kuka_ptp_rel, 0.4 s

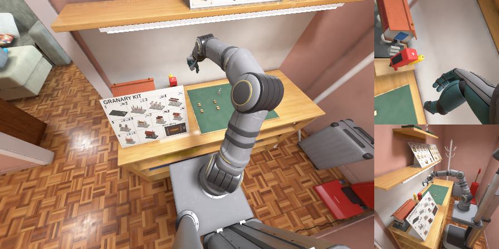R joints 42 25 44 84 -22 37 -22, 604 -61 292, 13 -28 -95, 93 37 2, 34, tips 13 16 104, 18 63 106, 3 62 105. Torso joints 579. Base. Head -15 58. Camera 6 141 716, 51 -14 -85, -26 -97 0

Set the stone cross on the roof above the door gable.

PTP_REL {A1 7.63, A2 8.91, A3 2.12, A4 -2.19, A5 -0.12, A6 -5.03, A7 -16.51}
GRIP(21.6)
SET_thumb({thumb_x 0.1, thumb_y 4.8, thumb_z -1.0})
SET_index({index_x 0.0, index_y -4.6, index_z -1.0})
SET_middle({middle_x 0.0, middle_y -2.1, middle_z 0.0})
